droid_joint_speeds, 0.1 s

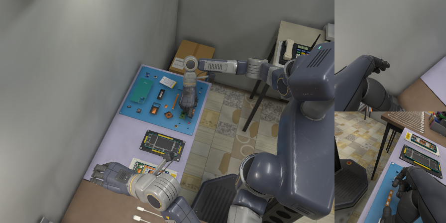R joints 45 53 -77 73 91 -94 -69, 415 -155 837, -27 -5 -96, -17 99 0, 29, tips 16 17 107, 16 77 108, 6 44 74, -10 40 66, -21 39 59. L joints 92 85 -57 110 82 -73 17, 453 389 1158, 26 0 -97, -97 0 -26, 96, tips 15 12 123, 21 -106 124, 4 -106 125, -12 -107 122, -28 -104 102. Torso joints 585. Base. Camera 195 613 2029, 23 -50 -84, -88 -48 4

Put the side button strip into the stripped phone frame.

[-0.03, -0.04, -0.01, -0.06, -0.03, 0.04, -0.05, 0.74, 0.009, 0.041, -0.012, 0.010, -0.042, -0.012, 0.000, 0.000, 0.000, 0.000, 0.000, -0.014, -0.001, 0.011, -0.015, 0.00, 0.00, 0.00, 0.00, 0.00, 0.00, 0.00, 0.00, 0.000, 0.000, 0.000, 0.000, 0.000, 0.000, 0.000, 0.000, 0.000, 0.000, 0.000, 0.000, 0.000, 0.000, 0.000, 0.000, 0.000, 0.000, 0.00]
